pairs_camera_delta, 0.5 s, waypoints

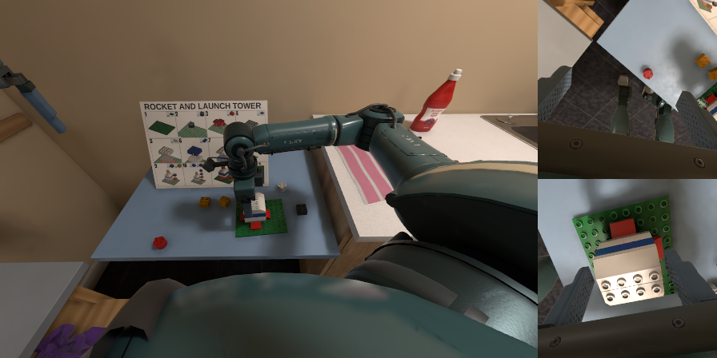R -60 65 522, 1 69 72, -10 -72 69, 74. L -445 -79 312, -1 70 71, 87 -35 35, 110. Base. Head -30 46. Camera 1309, 0 -70 -72

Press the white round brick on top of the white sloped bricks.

R: position x=+16 y=-41 z=-16 grip=-8 | L: position x=+0 y=+0 z=+0 | base forward=+0 left=+0 turn_left=+0.0
